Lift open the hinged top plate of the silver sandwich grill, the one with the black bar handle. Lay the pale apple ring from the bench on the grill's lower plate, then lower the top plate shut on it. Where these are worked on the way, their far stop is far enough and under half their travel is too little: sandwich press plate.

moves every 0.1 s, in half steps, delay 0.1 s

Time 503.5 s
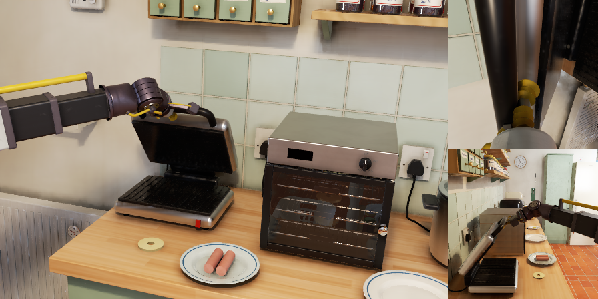C517 R474585596526545586510587451040e440567542

R514468550510500497500
R514470552510500497500
R514470552510498497500
R514472552510498497500
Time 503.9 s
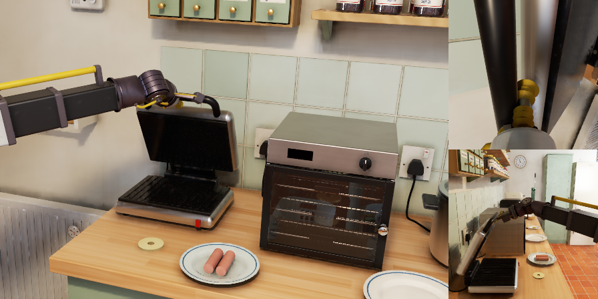C517 R477579607526538589512590458040e444564550

R517476553510500497500
R517476553510500497500
R515478554510500497500
R518478566510500499500
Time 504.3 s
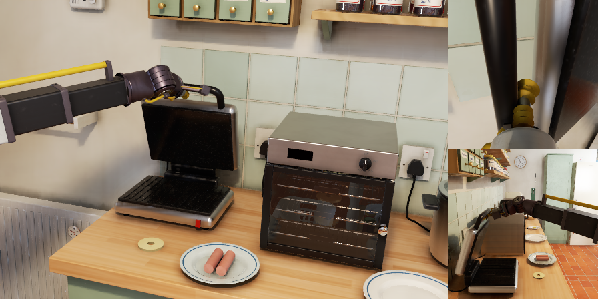C517 R481574620527531591515592465040e447563560

R524478583510500499500
R528482596510500497500
R528488598
R525496588
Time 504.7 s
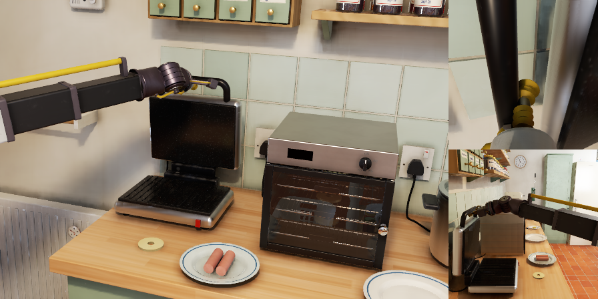C517 R487572639527526593516594469040e453563576

R522500579
R518502564
R514502550
R508504531
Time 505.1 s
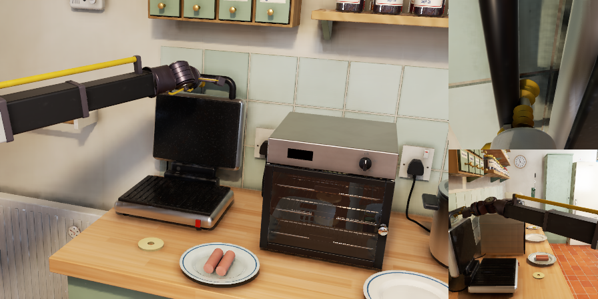C517 R490574651527525593516594470040e458564590

R504508511
R500514500
R499522496
R498526494
